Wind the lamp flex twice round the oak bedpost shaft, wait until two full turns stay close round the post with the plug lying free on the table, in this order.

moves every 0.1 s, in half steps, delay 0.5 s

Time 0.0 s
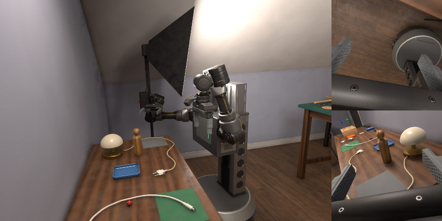C514 R468578569474507404404500527110e461611676 L539577470500600500467500594110e565520529

hold
L500498500
L500494500e500494500
L500488500e500488500
Re501500503 L500482500e499482502
R500502500e502502504 L500478500e499478502
Re504502505 L500472500e499472502
Re504500505 L500466500e499466502
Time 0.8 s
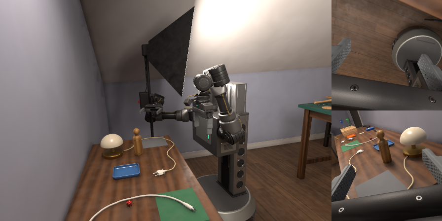C514 R468578569474507404404500527110e461611676 L539577470500600500467500594110e565520529

Re505500506 L502460501e497462501
Re507502507 L502458501e497458501
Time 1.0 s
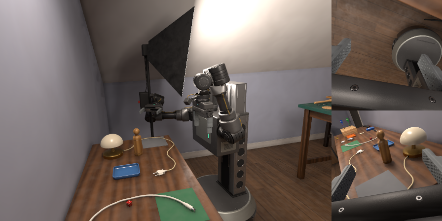C514 R468578569474507404404500526110e461611676 L539575470500600500467500594110e565519529

Re507502507 L500456500e499456502
Re510504507 L500454500e503452499
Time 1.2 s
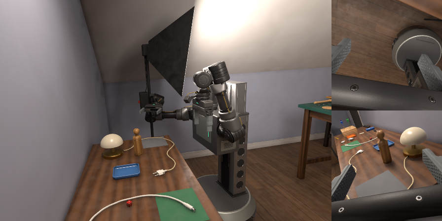C514 R468578569474507404404500526110e461611676 L539573470500600500467500594110e565517529

Re512504508 L500450500e504452498
Re513506506 L500450500e502452497
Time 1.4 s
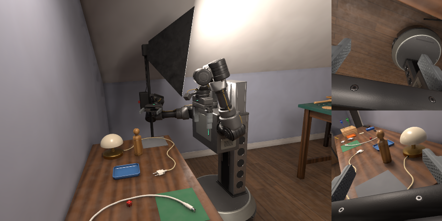C514 R468578569474507404404500527110e461611677 L539570470500600500467500594110e565514529

Re514506507 L500450500e501452498
Re517506507 L500452500e500452500
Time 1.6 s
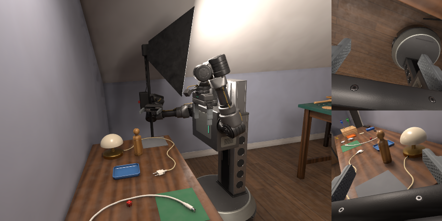C514 R468578569474507404404500526110e462611677 L540565471500600500467500594110e565510529

Re519506508 L500454500e499452502
Re520506506 L500456500e496454502
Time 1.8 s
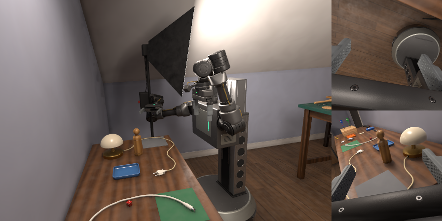C514 R468578569474507404404500527110e463611678 L540561471500600500467500594110e566506529

Re522506507 L500458500e493456503
Re520506506 L500462500e496460502
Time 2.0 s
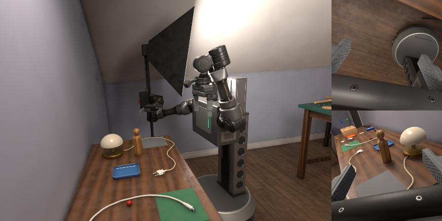C514 R468578569474507404404500527110e464612678 L540556471500600500467500594110e566501528

R500500500e518504505 L500466500e497466501
Re515504503 L500472500e500472500
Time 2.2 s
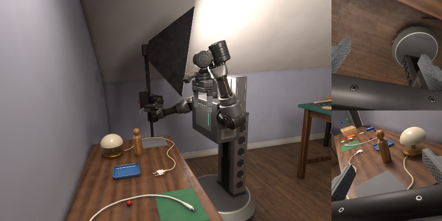C514 R467578569473507404404500527110e465612679 L540551471500600500467500594110e566496528

Re512502503 L500478500e500478500
R500498500 L500484500e500484500
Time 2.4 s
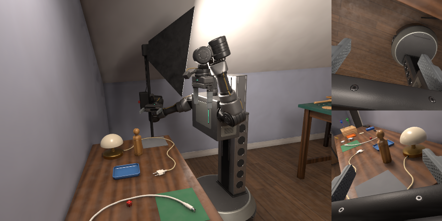C514 R468578569474507404404500527110e467613680 L540547470500600500467500594110e566492528

L502488501e500490500
Le500496500
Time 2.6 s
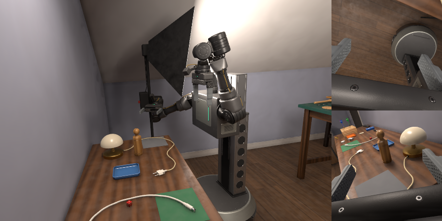C514 R468578569474507404404500527110e469613680 L539544470500600500467500594110e565488529

hold
hold
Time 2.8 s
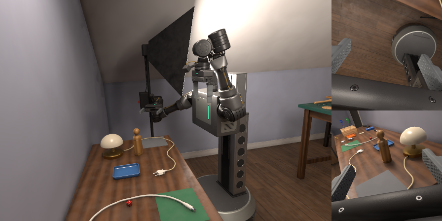C514 R468578569474507404404499526110e471614681 L539541470500600500467500594110e565485529

hold
L501502498500498500500
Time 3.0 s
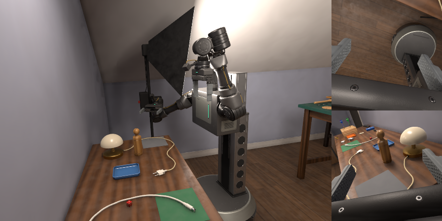C514 R468578569474507404404500526110e472614681 L539540471500600500467500594110e565483529

L502504497501494498500
L506508495501490496500
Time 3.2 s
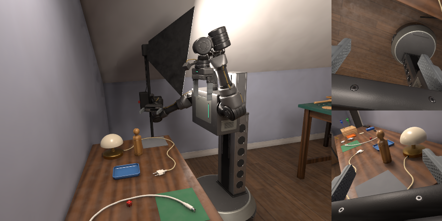C514 R468578569474507404404500527110e472614681 L540539471500600500467500594110e565483529

L508512491499486494500
L512516489498480492500
L514518490498474492500
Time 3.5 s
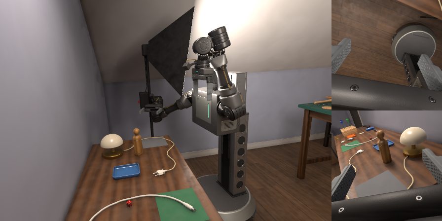C514 R468578569474507404404500527110e472614681 L540539471500600500467500594110e565483529

L519522486498468489500
L523526484496464488500
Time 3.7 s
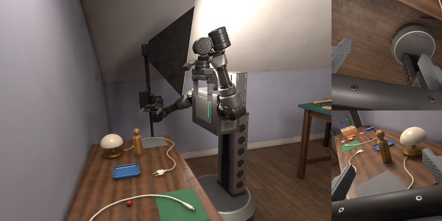C514 R468578569474507404404500527110e472614681 L540540470501600500465500594110e565483529

L528528483496460485500
L532528485494454484500e454522500
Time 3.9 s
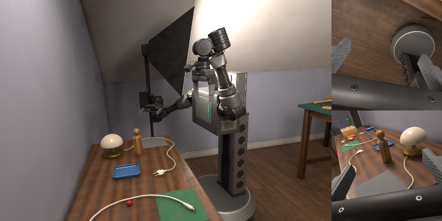C514 R468578569474507404404500527110e472614681 L541541469503600500460501592110e564484529

L536528486492450483500e450526500
L539528485489446480500e444532501
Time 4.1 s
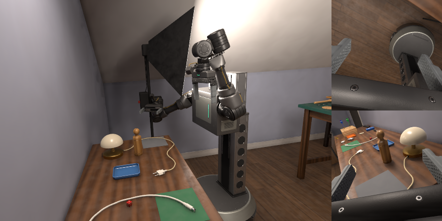C514 R468578569474507404404500527110e472614681 L542543468506600500452503588110e561484529

L543526486486442478500e443534502
L548524487482436476500e440538503
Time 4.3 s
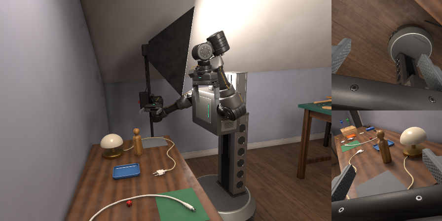C514 R468578569474507404404500527110e472614681 L545546467510600500442506581110e558486529

L551522489480432477500e439542504
L553520490474430478500e437548503
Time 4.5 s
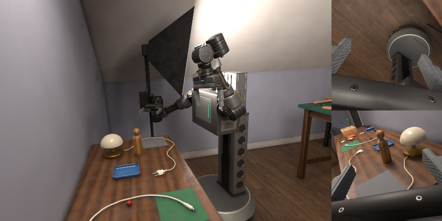C514 R468578569474507404404500527110e472614681 L548548465515599500430511571110e555487529

L556516489468428476500e435554504
L555510487461426476500e433560503
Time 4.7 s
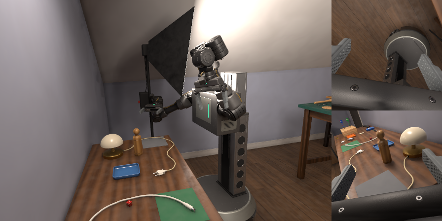C514 R468578569474507404404500527110e472614681 L552551464522598500419518556110e549490529

L553504483454424478500e435566497
L550500476444422479500e434572494
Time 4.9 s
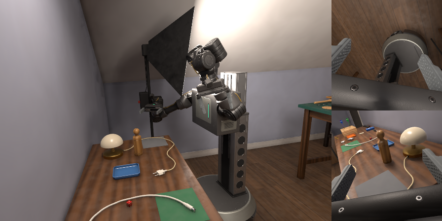C514 R468578569474507404404500527110e472614681 L556553462529596500411527536110e544494529

L549492468436424481500e436578490
L545484458427426479500e440582486
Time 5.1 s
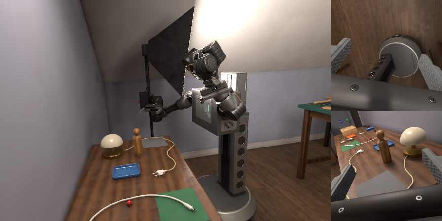C514 R468578569473507404404500527110e472614681 L561555461536593499407536512110e538498529

L541474450418428483500e443588481
L537464443410434482500e446592476
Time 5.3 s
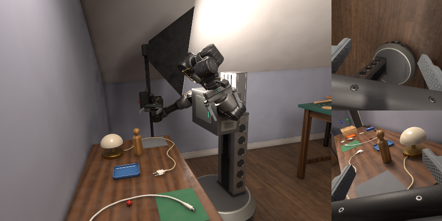C514 R468578569473507404404500527110e472614681 L567556460544590497411543484110e532503530

L532450439404444485500e452596475
L526438438399452485500e456598475
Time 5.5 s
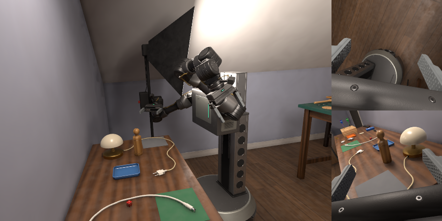C514 R468578569474507404404500527110e472614681 L571556458551586493422542454110e526510529

L514424440394462486500e461606471
L502412443389470485500e465612474
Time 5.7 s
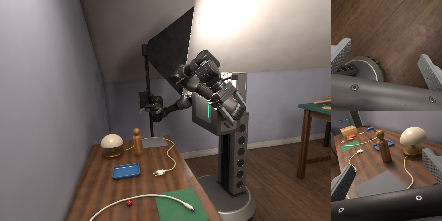C514 R468578569474507404404500527110e472614681 L576554454559580486439532427110e520517528

L485402451386482486500e472614476
L468390459383492488500e477616480
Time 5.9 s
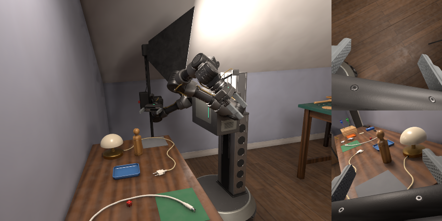C514 R468578569474507404404500527110e472614681 L579551448567571477458510410110e515525525

L444382472383506488500e484624477
L422380483384518486500e491630474
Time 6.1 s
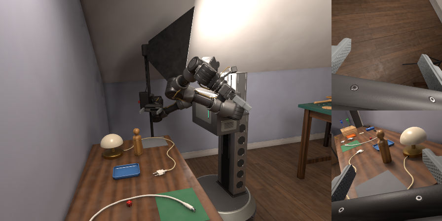C514 R468578569474507404404500527110e472614681 L581545442574558466473480406110e511534523

L399382496386530483500e502636472
L380386513388536477500e515642460
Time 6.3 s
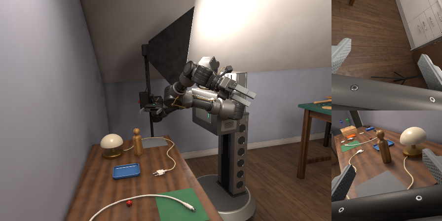C514 R468578569473507404404500527110e472614681 L581536437580539456480448417110e508544520

L387394532393530468500e536646433
L429412544408506461500e558630397
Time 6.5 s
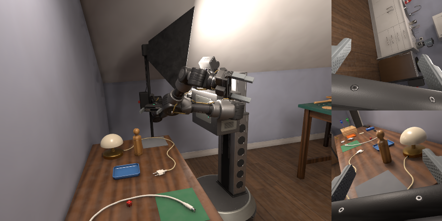C514 R468578569473507404404500527110e472614681 L578525433583517446479421442110e506555518

L491432549425476464500e575598372
L543450554441450472500e587566361
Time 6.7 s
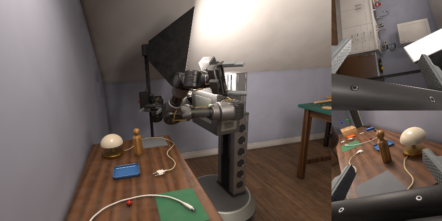C514 R468578569473507404404500527110e472614681 L570514432579491439472407478110e505566516

L568460561450434481500
L571468570452428485500
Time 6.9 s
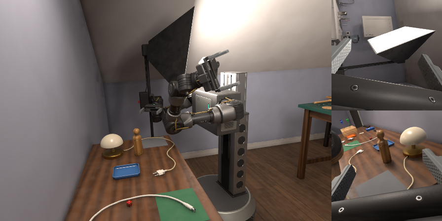C514 R468578569474507404404500527110e472614681 L558503434570463439465408516110e506579513

L562476576449428487500
L547484580444432486500
